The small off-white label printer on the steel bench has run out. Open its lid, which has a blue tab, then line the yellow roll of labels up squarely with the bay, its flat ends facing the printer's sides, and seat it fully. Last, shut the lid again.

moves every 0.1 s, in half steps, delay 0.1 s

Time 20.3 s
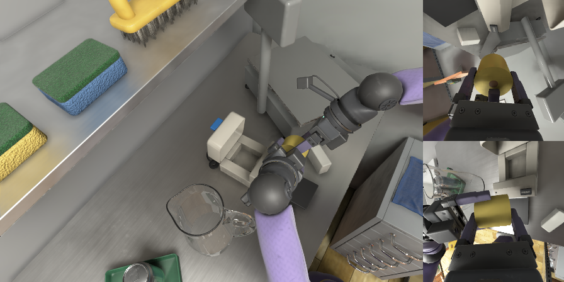C556 R528622321435575489547551572057e615584323 L526624320537561570443455569059e521612234

R502500496500500500504
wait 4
L502496496503500500510
hold
hold
hold
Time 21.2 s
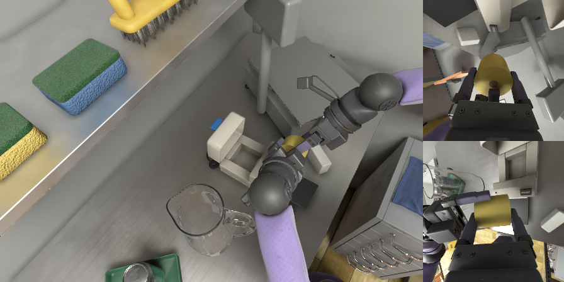C556 R528622321435575489547550573057e615584323 L526624320537560571443455569068e521613233

hold
hold
R503498500 L499496490
R505504506 L495488480
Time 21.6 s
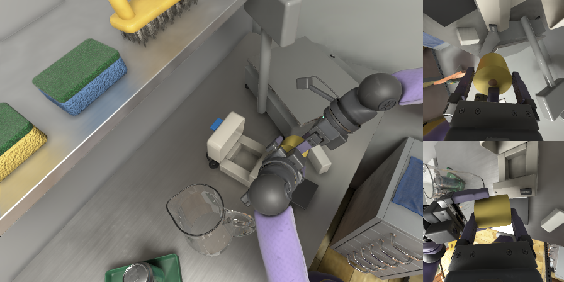C556 R528622321435575489547551572057e615584323 L526624320537560571443455568068e521613233

R504508510501500499500 L488474467
R497508511506500495500 L480460453
R484510512513500488500 L478450441
R467510517519500479500 L479444434
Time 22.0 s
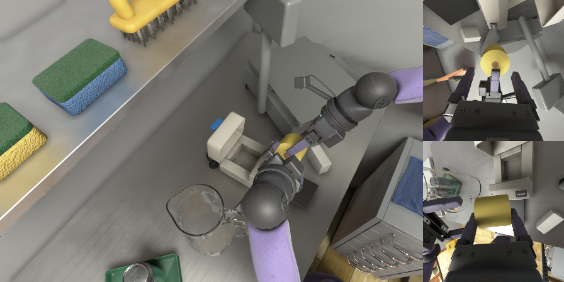C556 R527624324438578491548547574057e614584323 L522618312537560571443454568068e517613229

R456508520522500474500 L485448440
R454506521522502474500 L490458452
R456504520525502474500 L498472466
R456504520525502474500 L502484482
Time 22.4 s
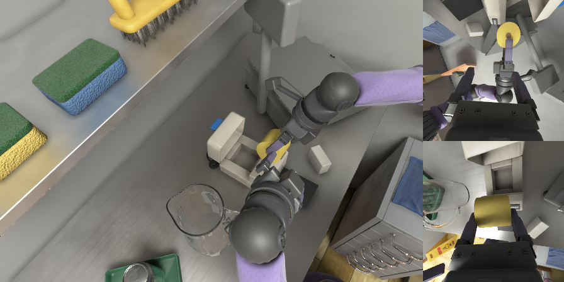C556 R518627329454589504555525579057e598593327 L519608301537560571443454568068e511612223

R457510518522502474500
R460522519520500478500
R465536519515500486500 L502498496
R473552515507500493500
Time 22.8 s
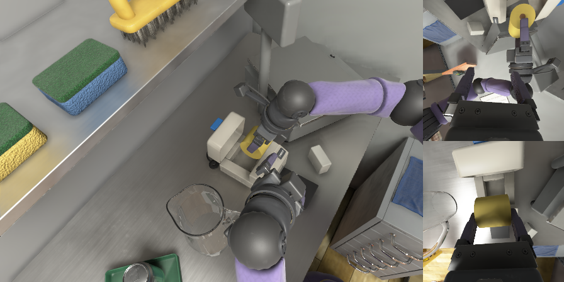C556 R508631334470594518558503581057e579596326 L519607300537560571443455568068e511612222

R480556511
R486552508e479516489
R491538505e485510492
R496518501
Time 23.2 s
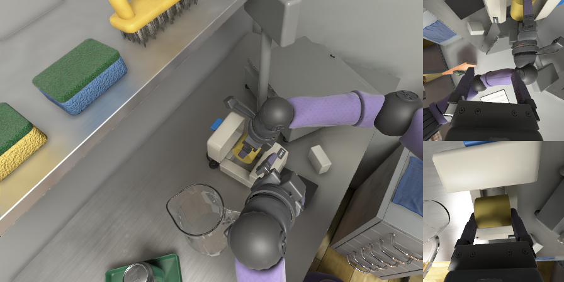C556 R503643337473594520558500581057e573600323 L519607300537560571443455568068e511612222

R499504499
hold
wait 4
R504496496
hold
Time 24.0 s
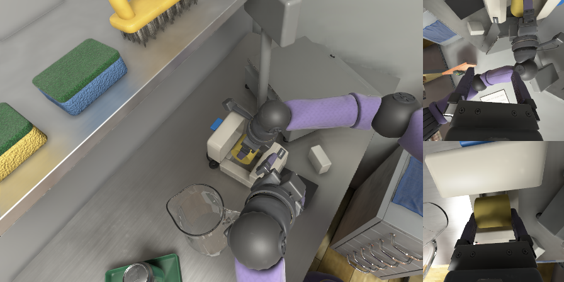C556 R503645337472594520558500581057e572601323 L519607300537560571443455568068e511612222

hold
hold
R499508499
R497520500
